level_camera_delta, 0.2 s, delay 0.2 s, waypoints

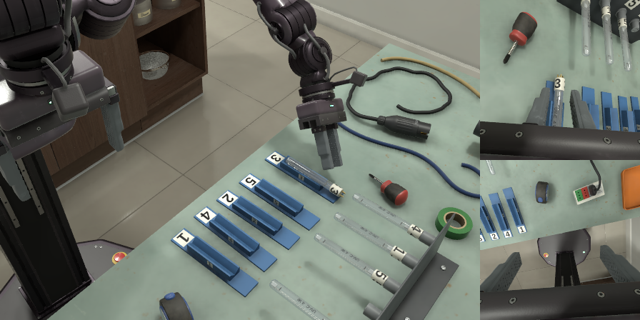R -196 410 406, 0 100 0, -75 0 -66, 110. L 182 687 684, 21 70 -68, -60 -45 -66, 28. Camera 748, 0 71 71, 100 0 0

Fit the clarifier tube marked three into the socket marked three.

R500500500500500500500 L500501500500500500500
